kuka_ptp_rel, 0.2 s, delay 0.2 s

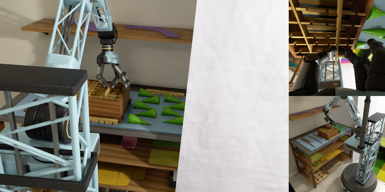R joints 7 31 5 100 -9 64 95, 659 -55 172, -25 -9 -96, -2 -100 9, 0, tips 0 -12 175, 30 94 176, 0 11 177, -30 94 176. Torso joints 457. Base. Camera -720 -345 781, 90 7 -43, 9 -99 4

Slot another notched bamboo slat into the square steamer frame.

PTP_REL {A1 -0.48, A2 0.08, A3 -0.47, A4 0.63, A5 -0.47, A6 -1.15, A7 1.22}
